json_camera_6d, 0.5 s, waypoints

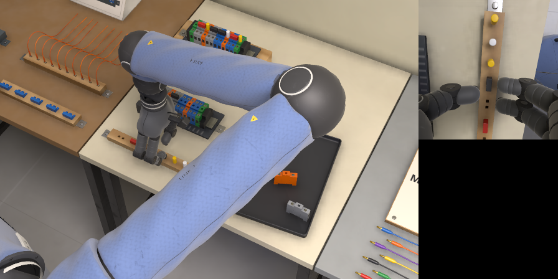R -119 23 1626, 3 60 80, -48 71 -51, 21, tips 0 -22 159, 15 21 160, -15 21 160. Base. Camera 2181, -2 -60 -80
{"arm": {"position": [-0.119, 0.023, 1.626], "rotation": [0.877, 0.368, -0.309, -0.479, 0.711, -0.514], "gripper": 0.021, "thumb": [0.000, -0.022, 0.159], "index": [0.015, 0.021, 0.160], "middle": [-0.015, 0.021, 0.160]}, "base": [0.000, 0.000, 0.000]}

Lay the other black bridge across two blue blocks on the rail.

{"arm": {"position": [-0.119, 0.041, 1.646], "rotation": [0.872, 0.372, -0.319, -0.489, 0.703, -0.516], "gripper": 0.021, "thumb": [0.000, -0.022, 0.159], "index": [0.015, 0.021, 0.160], "middle": [-0.015, 0.021, 0.161]}, "base": [0.000, 0.000, 0.000]}
